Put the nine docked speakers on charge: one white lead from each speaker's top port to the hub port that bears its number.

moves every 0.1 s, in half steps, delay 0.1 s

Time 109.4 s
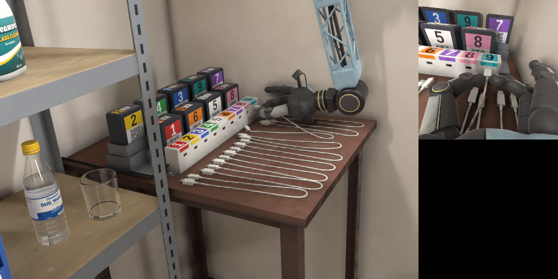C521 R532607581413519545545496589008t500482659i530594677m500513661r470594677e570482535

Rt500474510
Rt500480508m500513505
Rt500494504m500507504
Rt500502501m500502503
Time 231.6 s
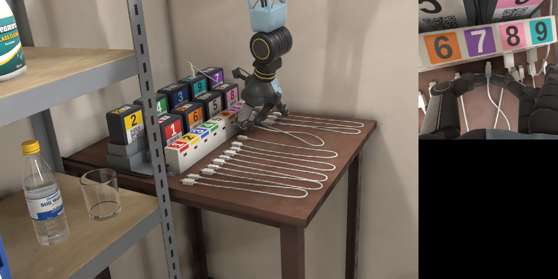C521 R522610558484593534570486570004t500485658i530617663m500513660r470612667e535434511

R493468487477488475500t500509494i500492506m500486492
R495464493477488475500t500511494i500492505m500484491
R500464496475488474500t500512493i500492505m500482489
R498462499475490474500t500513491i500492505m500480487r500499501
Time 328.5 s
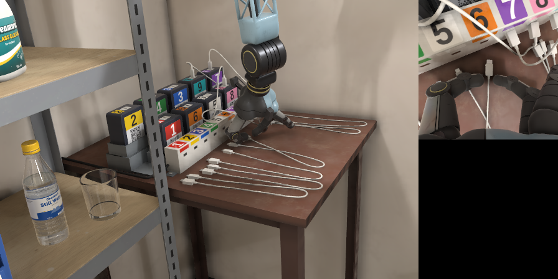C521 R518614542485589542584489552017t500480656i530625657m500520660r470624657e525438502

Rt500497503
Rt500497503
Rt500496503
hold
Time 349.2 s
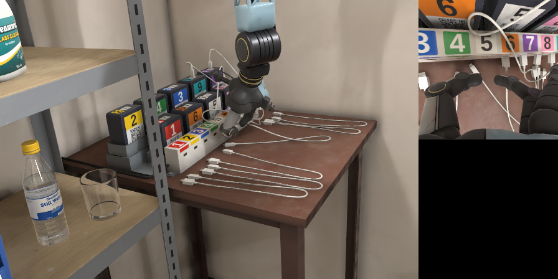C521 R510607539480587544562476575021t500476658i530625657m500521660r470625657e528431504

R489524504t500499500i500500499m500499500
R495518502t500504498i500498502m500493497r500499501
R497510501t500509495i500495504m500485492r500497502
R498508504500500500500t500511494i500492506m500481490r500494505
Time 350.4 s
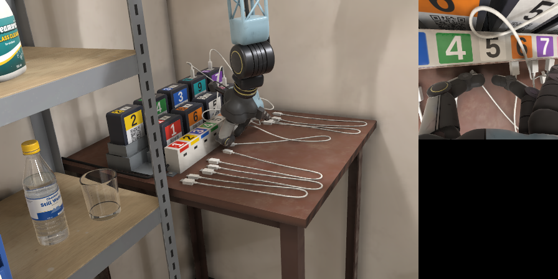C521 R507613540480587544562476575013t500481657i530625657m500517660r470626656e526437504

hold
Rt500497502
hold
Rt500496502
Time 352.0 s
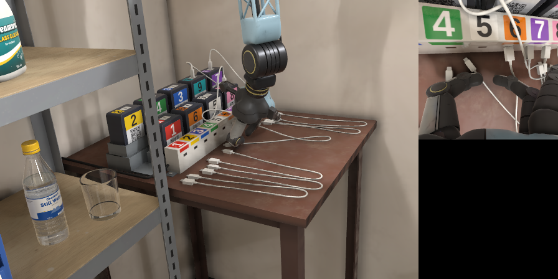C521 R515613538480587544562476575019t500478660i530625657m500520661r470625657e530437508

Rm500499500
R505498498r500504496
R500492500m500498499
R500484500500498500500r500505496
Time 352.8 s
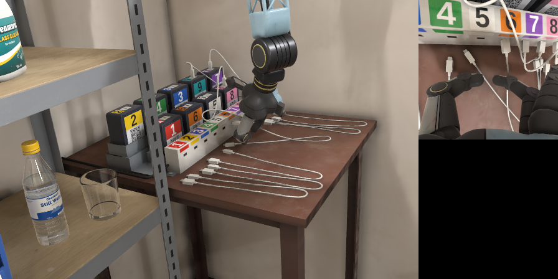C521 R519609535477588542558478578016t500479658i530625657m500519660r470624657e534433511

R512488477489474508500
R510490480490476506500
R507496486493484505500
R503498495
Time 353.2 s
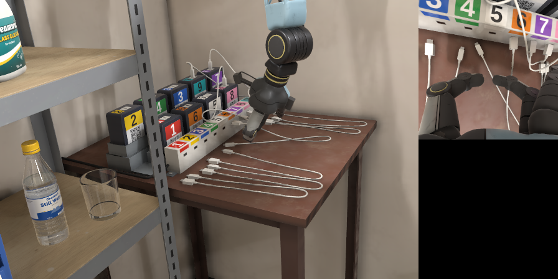C521 R521607531467589532545485588016t500479658i530625657m500518660r470624658e546431520

hold
hold
hold
R486502502500514500500t500496500m500504500
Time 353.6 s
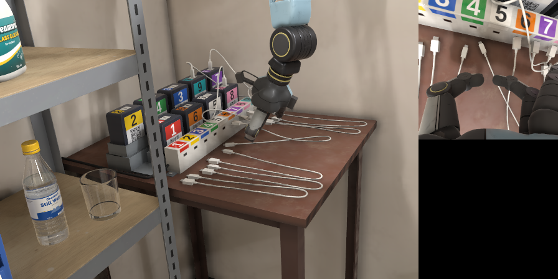C521 R521607530465589530543487589016t500479658i530625657m500518660r470624658e549431522

R470502501498528499500
R460504500498536499500
R461504503500536500500
R463504502500536500500
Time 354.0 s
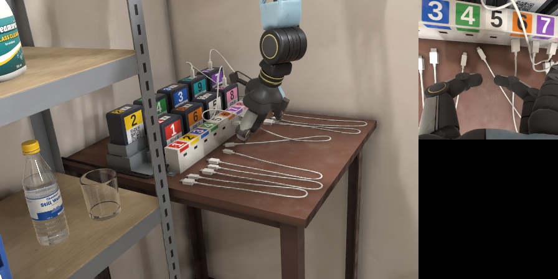C521 R516607531471589534559488580023t500476658i530625657m500522660r470624658e541431516

R462504504500534500500
R462510505500528500500
R463520511500520500500
R475528514500510500500
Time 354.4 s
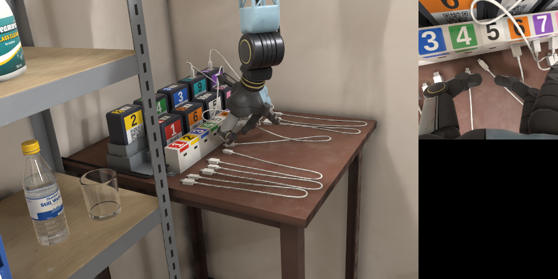C521 R508609532479589539575489566024t500476658i530625657m500522660r470623658e533433509

R487530513
R496526507
R496518503
R500512500
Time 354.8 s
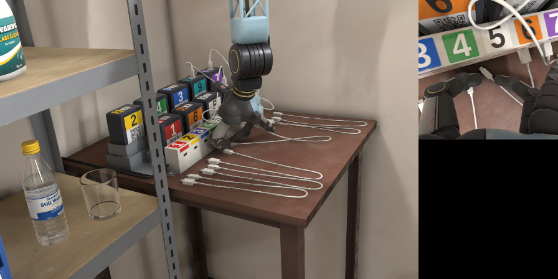C521 R505614534480589540577489563023t500476657i530625657m500522660r470623658e531438509

hold
R503508499501500498500t500498502i500499500
hold
Rt500498502
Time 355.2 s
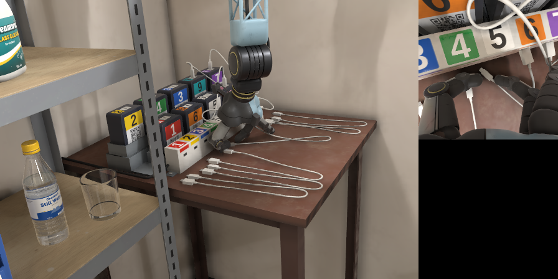C521 R505615534480589540577489563023t500476657i530624657m500522660r470623658e531439508

R501504498t500497502i500501498
Ri500503497
Ri500503496
Ri500504495
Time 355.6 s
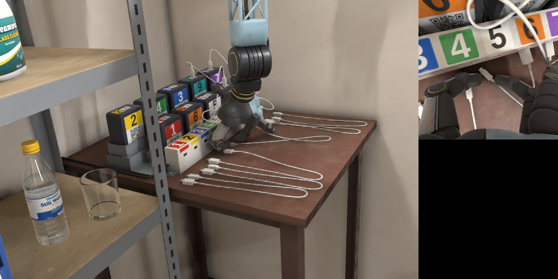C521 R505615534480589540577489563023t500476657i530622659m500522660r470623658e530439508

Rt500497502i500504494
Ri500505493
Ri500506492
Ri500507490
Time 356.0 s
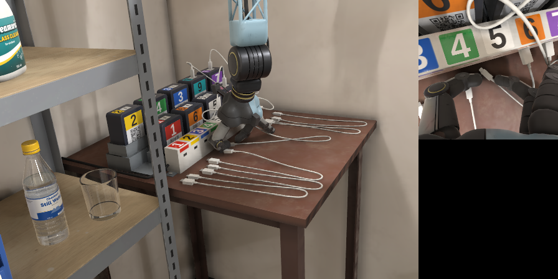C521 R505615534480589540577489563023t500476657i530623658m500522660r470623658e530439508

Rt500497503i500508489
Ri500508489
Rt500496503i500505493
Ri500499500
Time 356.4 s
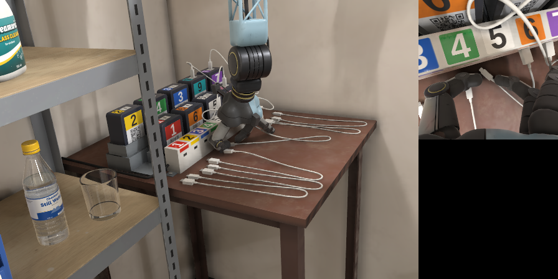C521 R505615534480589540577489563023t500476658i530628654m500522660r470623658e531439509

Ri500497503
hold
hold
Rt500496503i500503497
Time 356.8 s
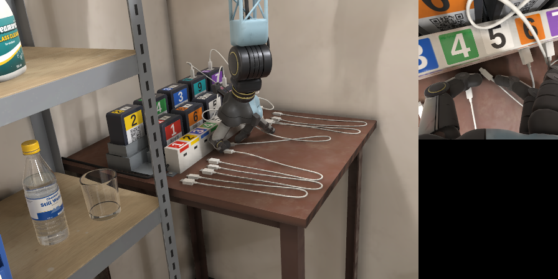C521 R505615534480589540577489563023t500476658i530624658m500522660r470623658e531438509

Rt500495503
hold
Ri500503496
hold
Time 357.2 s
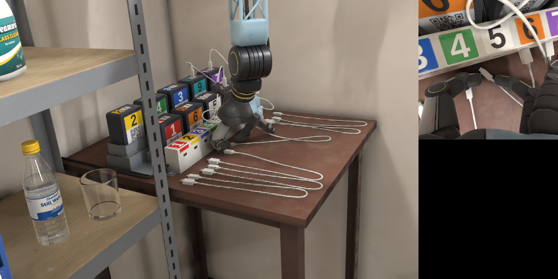C521 R505615534480589540577489563023t500476658i530624657m500522660r470623658e531438509

Ri500504496
Rt500497502i500502497
Rt500503501i500501499m500496500
Rt500504500m500495500
Rt500504500
Rt500504500m500495500
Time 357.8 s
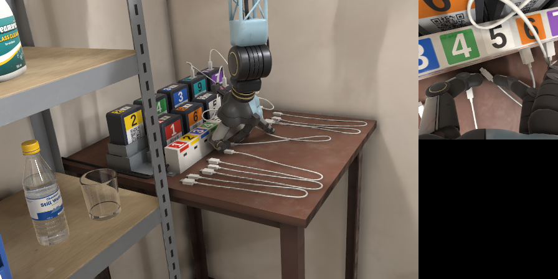C521 R505615534480589540577489563017t500478657i530623658m500518660r470623658e531439509

Rm500495500
R502502501t500503500m500501500
Rt500503500m500502500
Rt500499500m500498499r500501499
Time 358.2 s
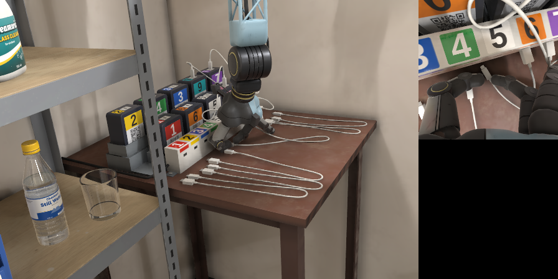C521 R505615534480589540577489563012t500481658i530623658m500516660r470623658e531439508

Rt500503498i500499501m500489496r500499501
Rt500507496i500495504m500483492r500495504
Rt500510494i500491507m500481489r500492507
Rt500511495i500489508m500484491r500491507
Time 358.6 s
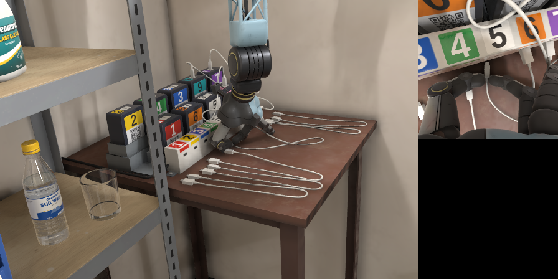C521 R505615534480589540577489563005t500482657i530619662m500511658r470619662e530439508

Ri500491507r500492506
Rt500512494i500492506m500484491r500492506
Rm500483491r500492505
Rt500513493i500493505r500493505
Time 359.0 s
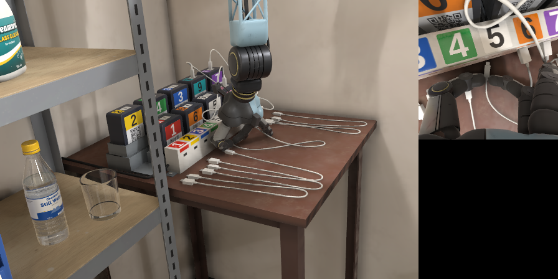C521 R506615535481589541577488562005t500482658i530615665m500510659r470613667e530439508

Rr500495503
Rm500482490r500494504
R497500496t500513493m500482489r500496503
R501494494r500494504
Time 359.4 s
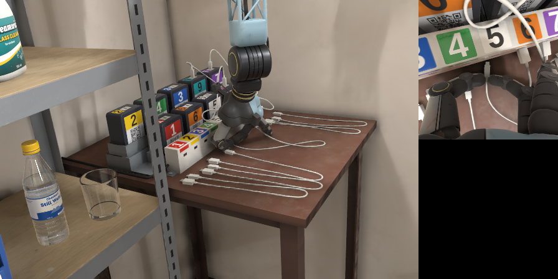C521 R506615535481589541577487562004t500483658i530614666m500510660r470611668e529438507

R510492494496490503500
R521494493499482502500t500514492m500481488r500498501
R529498496499472502500r500498501
R527500496500464500500
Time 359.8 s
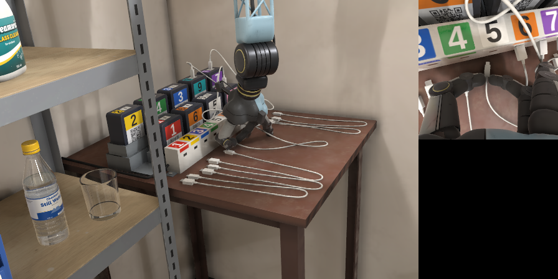C521 R510614533477589539571488570004t500483659i530610669m500510660r470606671e535437512

R528500498500460500500t500513493i500498501m500483490r500496502e547500541
R525500499500460500500t500514491m500481488
R520504501500468500500r500496502
R510512503t500514491m500480488r500496502
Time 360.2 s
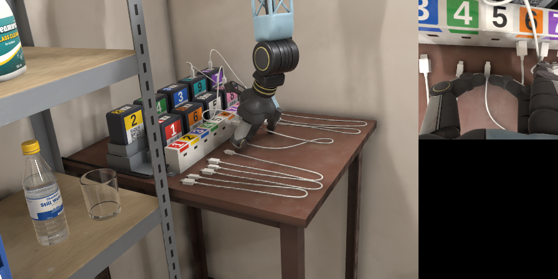C521 R515614533469589534552486584004t500483659i530606671m500510660r470603673e542437518

R502512501497490501500r500496502
R497510501
hold
R496508503
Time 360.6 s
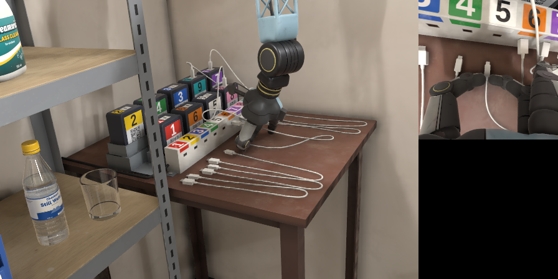C521 R516614532469589534550485585004t500483659i530607671m500510660r470602673e542438518

Rr500495502
hold
hold
Ri500505497r500509495
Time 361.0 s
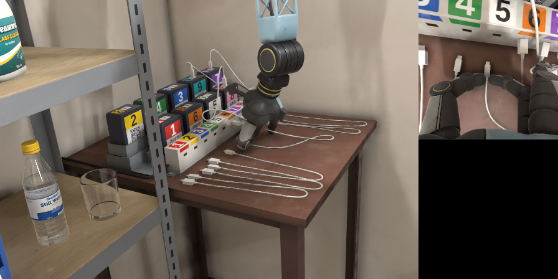C521 R516614533469589534550484585004t500483659i530607671m500510660r470602673e541438518

Rr500511493
Rr500511493
Ri500504497r500511492
Ri500504497r500510492
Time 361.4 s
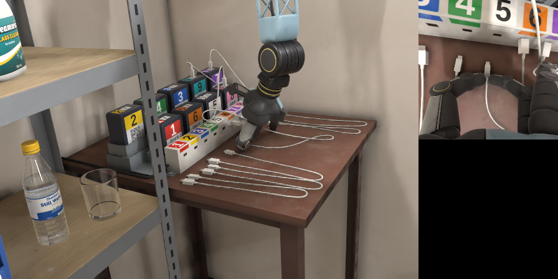C521 R516615533468589533550486586004t500483659i530611668m500511661r470613666e543438520

Ri500504497r500509493
Ri500504497
Ri500504497
hold
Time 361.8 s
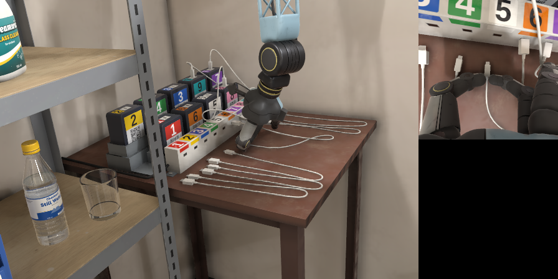C521 R516615533468589532549487586004t500483659i530615666m500511661r470622659e544438520

hold
hold
R499494502
R500482500499500497500
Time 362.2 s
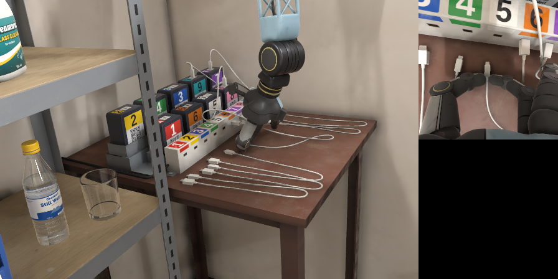C521 R516615533467589531549487586004t500484659i530617664m500511661r470622659e544438521

R497470501495502488500
R495462502488504479500
R485458504481506471500
R479460505478508467500
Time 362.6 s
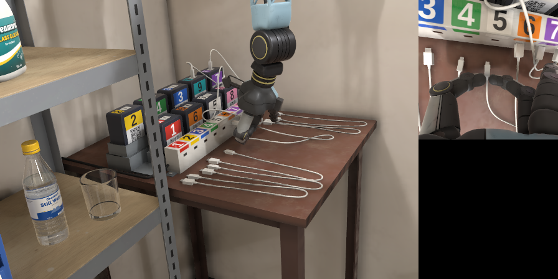C521 R515608533479594525549488586004t500484659i530617664m500511661r470622659e539428513

R475460510478508467500
R471464508478508464500
R468466511478506464500
R464470513478506467500
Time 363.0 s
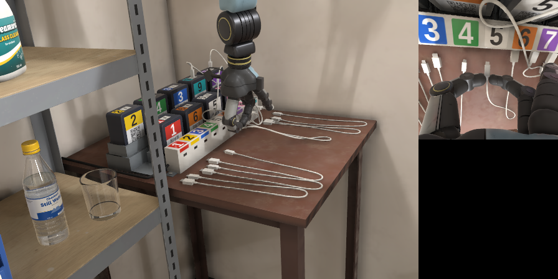C521 R510601534502599511551490585004t500484659i530617664m500511661r470622659e524422495

R467478517483506471500
R469488518488504479500
R474490516495502493500
R480488513500500504500
